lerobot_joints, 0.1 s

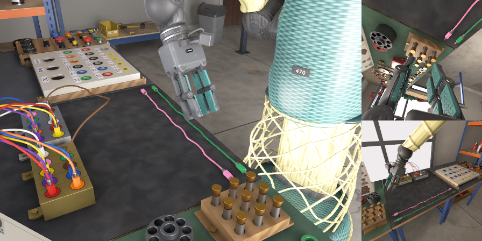R joints 152 15 21 113 17 -32 97, 695 -19 207, 12 55 -83, -98 19 -2, 35. Torso joints 474. Base. Camera 1173 352 531, -64 -57 -51, -67 75 0
{"j1.pos": 151.6, "j2.pos": 15.0, "j3.pos": 21.2, "j4.pos": 112.5, "j5.pos": 16.8, "j6.pos": -31.6, "j7.pos": 97.2, "grip.pos": 32, "t1.pos": 474.3, "forward.pos": 0.0, "left.pos": 0.0, "turn_left.pos": 0.0}

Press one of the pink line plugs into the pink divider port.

{"j1.pos": 147.5, "j2.pos": 23.3, "j3.pos": 25.8, "j4.pos": 120.3, "j5.pos": 20.2, "j6.pos": -19.1, "j7.pos": 92.9, "grip.pos": 32, "t1.pos": 474.2, "forward.pos": 0.0, "left.pos": 0.0, "turn_left.pos": 0.0}
